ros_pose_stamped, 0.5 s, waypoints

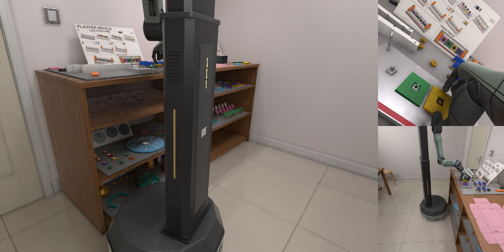R 328 -463 923, 0 0 -100, 94 -33 0, 31, tips 21 22 132, 21 91 133, 8 54 76, -14 52 68. Base. Camera -483 756 1045, 41 -84 -35, -89 -45 2
pose: {position: {x: 0.3283, y: -0.4631, z: 0.9233}, orientation: {x: 0.815, y: 0.579, z: 0.002, w: 0.000}}
gripper: {position: 0.0313}
thumb: {thumb_x: 0.0212, thumb_y: 0.0218, thumb_z: 0.1320}
index: {index_x: 0.0213, index_y: 0.0907, index_z: 0.1332}
middle: {middle_x: 0.0080, middle_y: 0.0537, middle_z: 0.0764}
ring: {ring_x: -0.0135, ring_y: 0.0518, ring_z: 0.0678}
base: {forward: 0.0000, left: 0.0000, turn_left: 0.000}

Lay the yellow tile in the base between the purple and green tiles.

pose: {position: {x: 0.3282, y: -0.4637, z: 0.9154}, orientation: {x: 0.815, y: 0.579, z: 0.001, w: 0.002}}
gripper: {position: 0.0159}
thumb: {thumb_x: 0.0214, thumb_y: 0.0328, thumb_z: 0.1290}
index: {index_x: 0.0227, index_y: 0.0798, index_z: 0.1302}
middle: {middle_x: 0.0080, middle_y: 0.0537, middle_z: 0.0763}
ring: {ring_x: -0.0135, ring_y: 0.0518, ring_z: 0.0677}
